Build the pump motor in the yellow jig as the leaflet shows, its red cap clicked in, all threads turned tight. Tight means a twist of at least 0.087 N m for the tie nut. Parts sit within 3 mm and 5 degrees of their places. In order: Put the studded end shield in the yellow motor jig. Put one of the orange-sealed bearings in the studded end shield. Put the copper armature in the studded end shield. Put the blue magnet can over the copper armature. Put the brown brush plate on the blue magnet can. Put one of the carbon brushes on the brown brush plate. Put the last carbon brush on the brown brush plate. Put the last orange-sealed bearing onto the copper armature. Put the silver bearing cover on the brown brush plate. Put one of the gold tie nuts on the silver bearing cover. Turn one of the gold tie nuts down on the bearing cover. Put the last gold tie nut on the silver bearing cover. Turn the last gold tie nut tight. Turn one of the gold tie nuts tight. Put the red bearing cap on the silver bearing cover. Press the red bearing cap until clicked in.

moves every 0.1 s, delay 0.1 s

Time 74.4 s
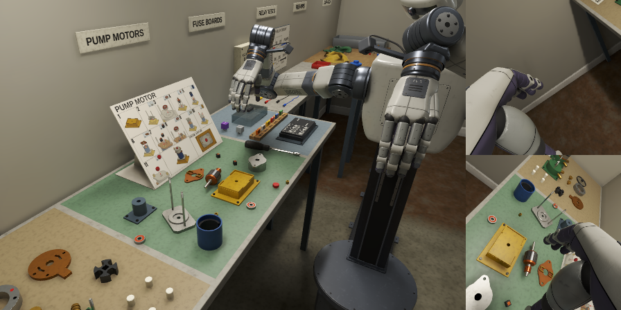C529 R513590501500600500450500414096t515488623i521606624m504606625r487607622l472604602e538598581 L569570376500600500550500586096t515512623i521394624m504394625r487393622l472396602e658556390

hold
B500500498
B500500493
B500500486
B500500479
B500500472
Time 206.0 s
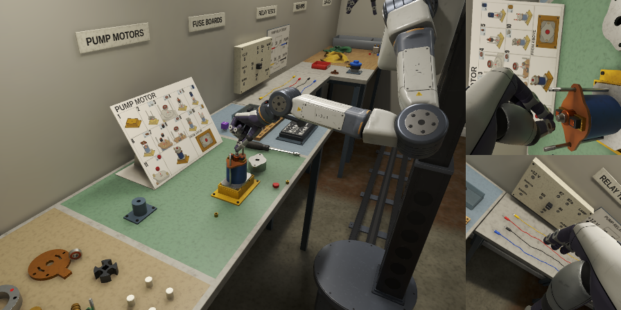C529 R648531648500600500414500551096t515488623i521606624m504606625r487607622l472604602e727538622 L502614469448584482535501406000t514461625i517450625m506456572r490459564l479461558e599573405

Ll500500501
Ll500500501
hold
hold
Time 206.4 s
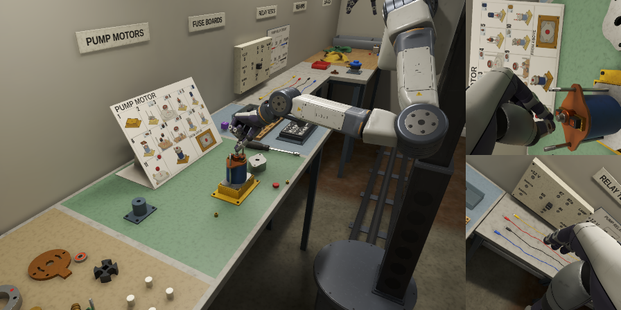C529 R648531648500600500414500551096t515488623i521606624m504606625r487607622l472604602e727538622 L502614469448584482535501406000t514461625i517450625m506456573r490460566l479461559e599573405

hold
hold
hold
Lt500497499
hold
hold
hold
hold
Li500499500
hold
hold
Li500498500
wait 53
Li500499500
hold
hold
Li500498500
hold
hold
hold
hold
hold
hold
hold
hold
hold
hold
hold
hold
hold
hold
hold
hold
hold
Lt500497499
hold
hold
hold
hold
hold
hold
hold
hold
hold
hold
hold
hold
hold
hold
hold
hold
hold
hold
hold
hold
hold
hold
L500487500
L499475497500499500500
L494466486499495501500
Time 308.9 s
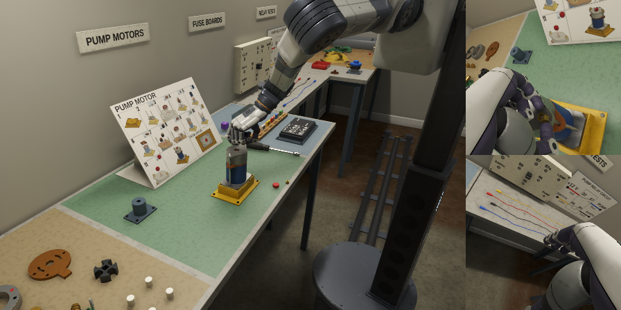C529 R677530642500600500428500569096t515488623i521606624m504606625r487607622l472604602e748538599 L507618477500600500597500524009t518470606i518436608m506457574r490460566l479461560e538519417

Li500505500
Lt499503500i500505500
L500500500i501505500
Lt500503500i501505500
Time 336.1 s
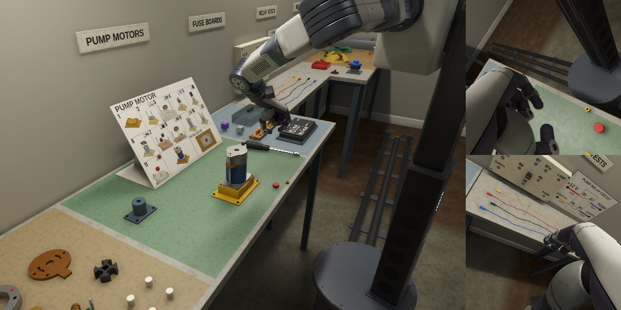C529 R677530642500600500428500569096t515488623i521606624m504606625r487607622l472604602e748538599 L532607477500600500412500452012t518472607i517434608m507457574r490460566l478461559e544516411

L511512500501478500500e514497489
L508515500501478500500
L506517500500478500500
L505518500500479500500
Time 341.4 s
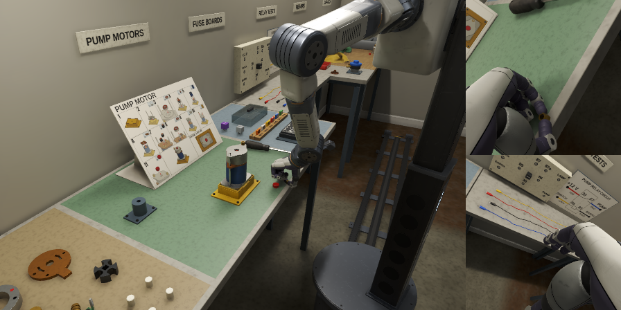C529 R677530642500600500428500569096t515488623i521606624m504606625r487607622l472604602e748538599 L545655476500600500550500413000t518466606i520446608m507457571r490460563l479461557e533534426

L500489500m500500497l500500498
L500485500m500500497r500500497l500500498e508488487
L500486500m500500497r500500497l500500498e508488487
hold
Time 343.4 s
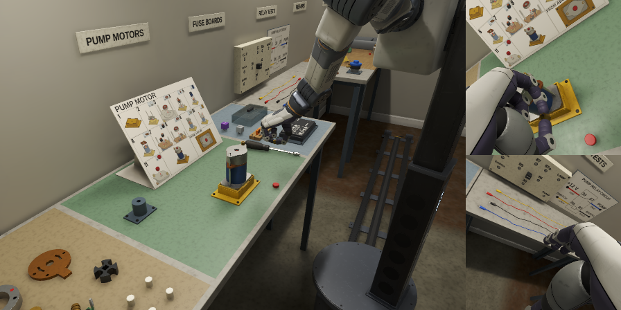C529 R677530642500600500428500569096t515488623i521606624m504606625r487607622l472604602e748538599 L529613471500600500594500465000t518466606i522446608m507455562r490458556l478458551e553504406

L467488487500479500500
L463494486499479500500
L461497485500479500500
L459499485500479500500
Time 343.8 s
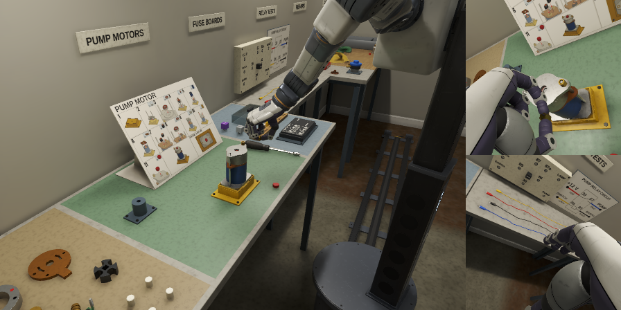C529 R677530642500600500428500569096t515488623i521606624m504606625r487607622l472604602e748538599 L517609466500600500600500491000t518466607i522446608m507455562r490457556l478458551e555502405

L459500484500479501500
L459501485499480501500
L462504485499481500500
L473512490500486500500
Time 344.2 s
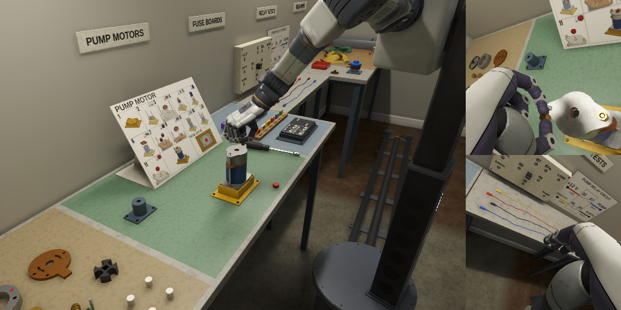C529 R677530642500600500428500569096t515488623i521606624m504606625r487607622l472604602e748538599 L501609460500600500598500518000t518466607i522446608m507455562r490457556l478458551e552506406

L486519495
L497516499
hold
L501501500
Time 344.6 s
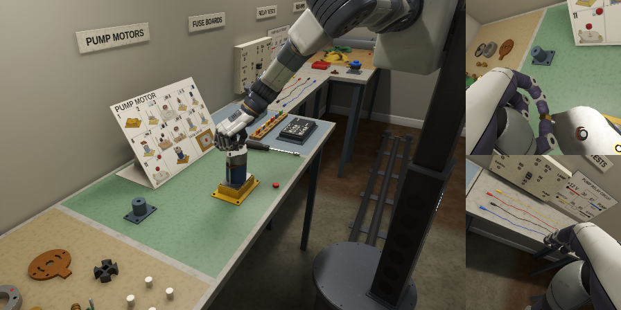C529 R677530642500600500428500569096t515488623i521606624m504606625r487607622l472604602e748538599 L496614458500600500596500527000t518466607i522446608m507455562r490457556l478458551e547510409

hold
hold
L500503500
L500505500
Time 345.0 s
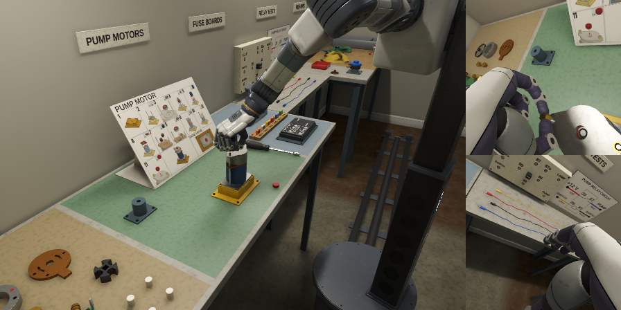C529 R677530642500600500428500569096t515488623i521606624m504606625r487607622l472604602e748538599 L496614458500600500596500527000t518466607i522446608m507455562r490457556l478458551e547510409

L500505500500501500500
L500503499
hold
Lt503493497i499509494
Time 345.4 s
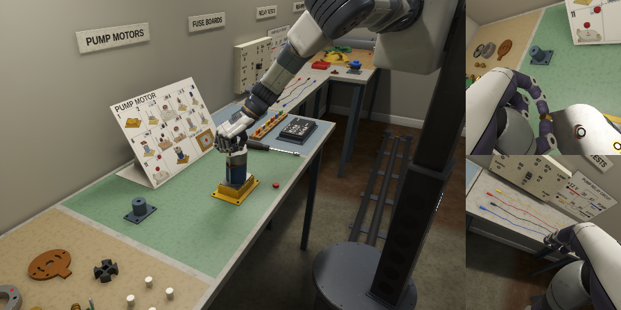C529 R677530642500600500428500569096t515488623i521606624m504606625r487607622l472604602e748538599 L496616458500600500596500526000t518466607i522446608m507455562r490457556l478458551e546511410

L501501499
hold
L501501500
L501501501
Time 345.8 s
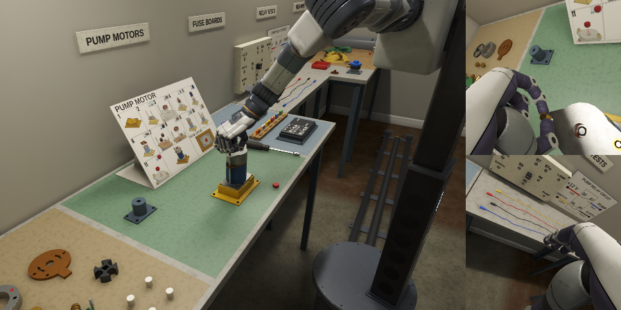C529 R677530642500600500428500569096t515488623i521606624m504606625r487607622l472604602e748538599 L496616458500600500596500526001t520466607i522446608m507455562r490457556l478458551e547511410

L500501502
hold
L498501501
hold
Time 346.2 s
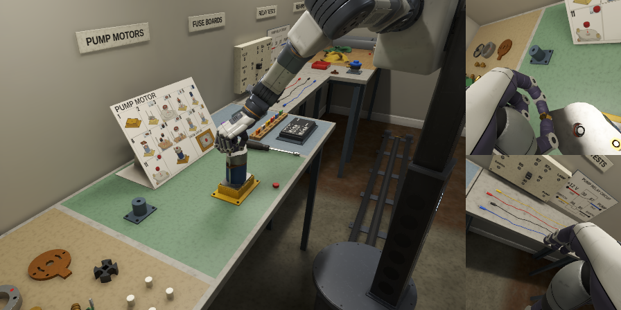C529 R677530642500600500428500569096t515488623i521606624m504606625r487607622l472604602e748538599 L497616458500600500596500526001t520466607i522446608m507455562r490457556l478458551e546511410

L499502499
L500503499
L500504499
L500505499
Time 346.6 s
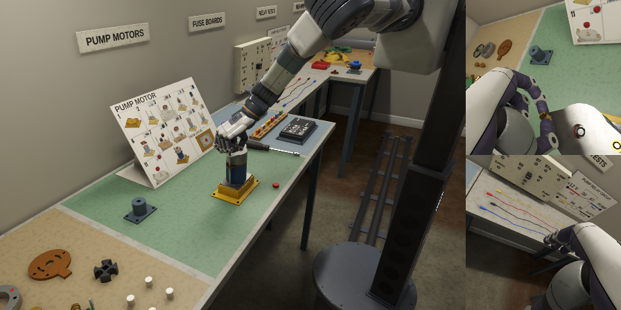C529 R678530642500600500428500569096t515488623i521606624m504606625r487607622l472604602e748538599 L496616458500600500596500526000t520466606i522446608m507455562r490457556l478458551e546511410

L500506499
hold
L501504500
hold
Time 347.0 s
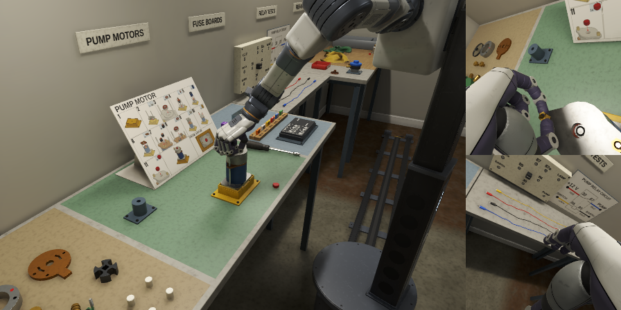C529 R677530642500600500428500569096t515488623i521606624m504606625r487607622l472604602e748538599 L496618458500600500596500526000t520466607i522447607m507455562r490457556l478458551e546511410

hold
L501500502500508500500t500491495i499510494
L500500502500517500500t501486492i501514491m500500501
L500500502500528500500t501485492i500514490e511491492
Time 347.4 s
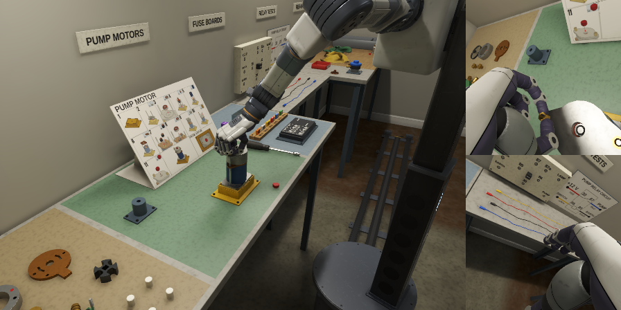C529 R677530642500600500428500569096t515488623i521606624m504606625r487607622l472604602e748538599 L496618458500600500598500521000t520466607i522447607m507455563r490457556l478458551e546511410

L500499501500536500500t502484492i501515490
L500499501500541500500i503514491
L500499501500543500500
L499499501500542500500
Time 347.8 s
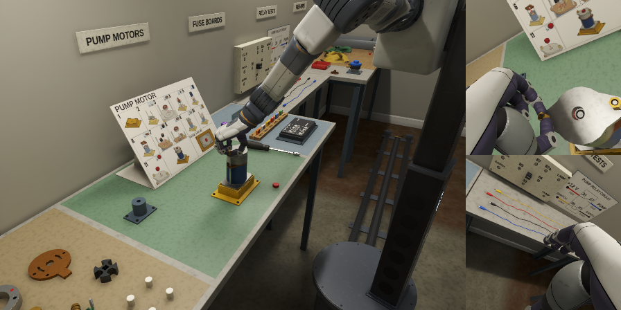C529 R677530642500600500428500569096t515488623i521606624m504606625r487607622l472604602e748538599 L496618458500600500597500475000t520465606i519447607m507455563r490457556l478458551e550507408

L499499501500543500500
L500500501500542500500
L500500501500542500500
L500500501500542500500
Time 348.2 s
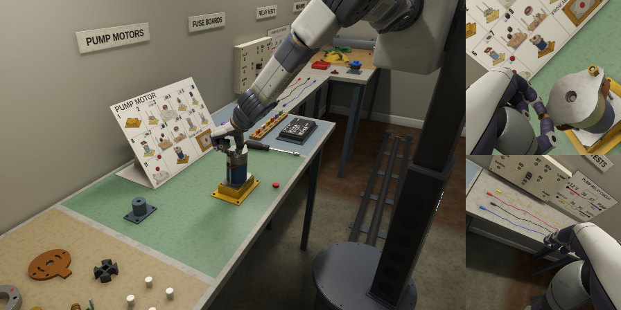C529 R677530642500600500428500569096t515488623i521606624m504606625r487607622l472604602e748538599 L496618459500600500569500428000t521465606i519447608m507455563r490457556l478458551e550505408

L500500501500542500500
L501500501500542500500t500485492m500500499
L501500501500542500500
L501500501500542499500
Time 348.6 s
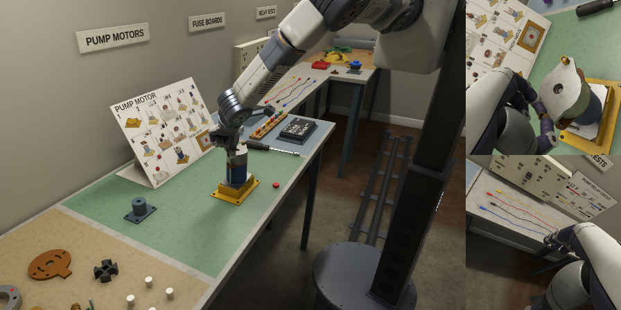C529 R677530642500600500428500569096t515488623i521606624m504606625r487607622l472604602e748538599 L496618460499600499521500402000t521465606i519446608m507455563r490457556l478458551e545507411

L501500500500542499500
L501500500500542499500
L501500500500542500500
L501500500500542500500
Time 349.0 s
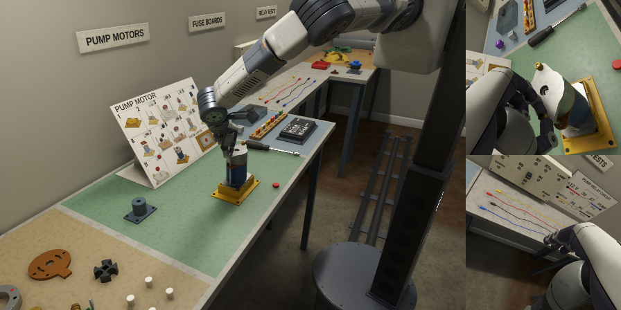C529 R677530642500600500428500569096t515488623i521606624m504606625r487607622l472604602e748538599 L496618460500600500467500406000t520465606i519446608m507455562r490457556l478458551e540515415

L501500500500542500500
L501500500500542499500
L501500499500542499500t499486492
L501500499500542500500
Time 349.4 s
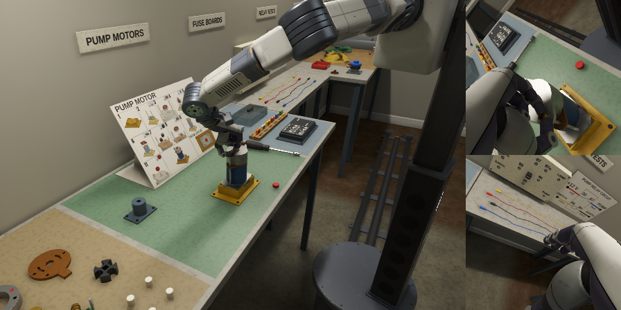C529 R677530642500600500428500569096t515488623i521606624m504606625r487607622l472604602e748538599 L496618460500600500422500437000t520465606i519446608m507455562r490457556l478458551e536523420

L501500499500542500500
L501500499499542500500e490509515
L500500499499542500500
L500500500500542500500
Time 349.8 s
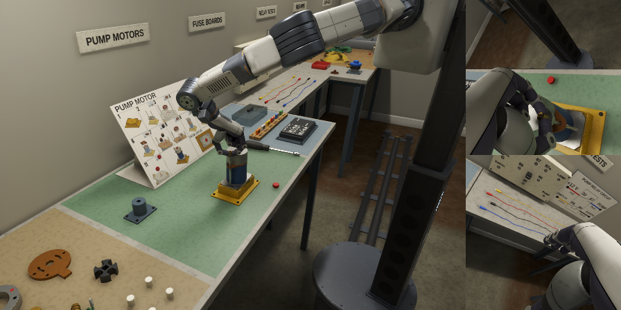C529 R677530642500600500428500569096t515488623i521606624m504606625r487607622l472604602e748538599 L497618460500600500401500487000t518465606i519446608m507455562r490457556l478458551e532529426

L500500499500541500500
L500500500500534500500
L500500500500525500500
L500500500500513500500
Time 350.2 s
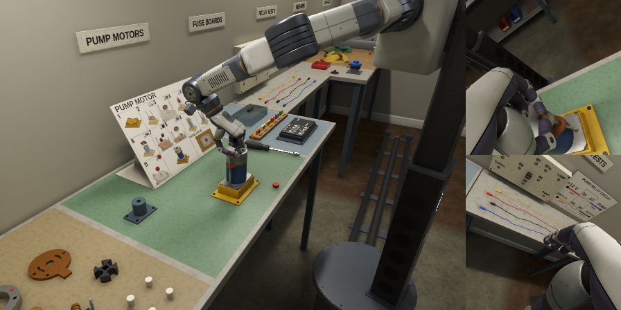C529 R677530642500600500428500569096t515488623i521606624m504606625r487607622l472604602e748538599 L497618460500600500407500536000t518465606i519446608m507455562r490457556l478458551e530531429

hold
hold
hold
Lt501493496i502508495
Lt500501500i500501500
